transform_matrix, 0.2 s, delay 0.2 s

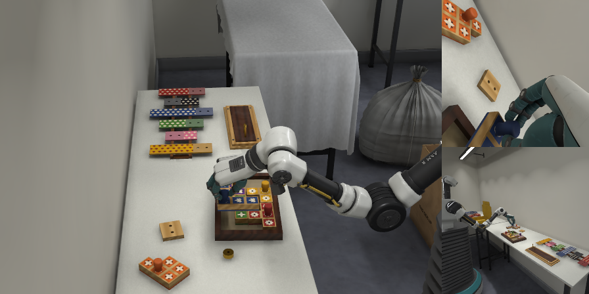R 626 -346 130, 7 -45 -89, 100 -1 8, 14, tips 14 32 124, 23 61 125, 6 61 125, -10 43 56, -22 41 51. Base. Camera 875 894 1034, -16 -84 -52, -98 19 -1
matrix: 0.042 0.997 0.068 0.626 0.893 -0.007 -0.449 -0.346 -0.447 0.079 -0.891 0.130; gripper: 0.014; thumb: 0.014 0.032 0.124; index: 0.023 0.061 0.125; middle: 0.006 0.061 0.125; ring: -0.010 0.043 0.056; little: -0.022 0.041 0.051
base: 0.000 0.000 0.000

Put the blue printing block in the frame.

matrix: 0.041 0.997 0.067 0.626 0.893 -0.007 -0.449 -0.347 -0.448 0.078 -0.891 0.130; gripper: 0.000; thumb: 0.014 0.045 0.120; index: 0.022 0.055 0.123; middle: 0.006 0.055 0.122
base: 0.007 0.018 -0.045
